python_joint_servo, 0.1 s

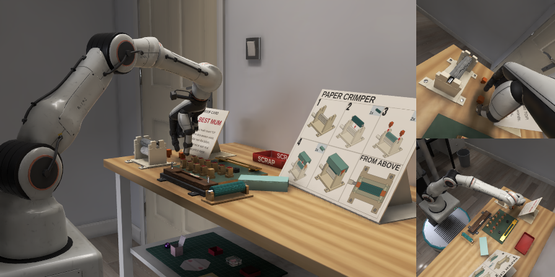R joints -23 40 65 20 74 -102, 653 406 47, 0 3 -100, 1 100 3, 28, tips 21 32 176, 21 100 178, 9 62 95, -14 58 85, -31 57 77. Torso joints 345. Camera -122 -1044 365, 51 84 -17, 85 -52 -1
arm.servo_j([-0.406, 0.707, 1.140, 0.344, 1.289, -1.786])
arm.gripper.move(0.028)
arm.move_thumb(0.021, 0.032, 0.176)
arm.move_index(0.021, 0.100, 0.178)
arm.move_middle(0.009, 0.062, 0.095)
arm.move_ring(-0.014, 0.058, 0.085)
arm.move_little(-0.031, 0.057, 0.077)
torso.move(0.345)

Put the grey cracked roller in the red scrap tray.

arm.servo_j([-0.417, 0.629, 1.204, 0.346, 1.202, -1.631])
arm.gripper.move(0.038)
arm.move_thumb(0.021, 0.025, 0.177)
arm.move_index(0.022, 0.107, 0.178)
arm.move_middle(0.009, 0.062, 0.104)
arm.move_ring(-0.014, 0.057, 0.091)
arm.move_little(-0.029, 0.054, 0.081)
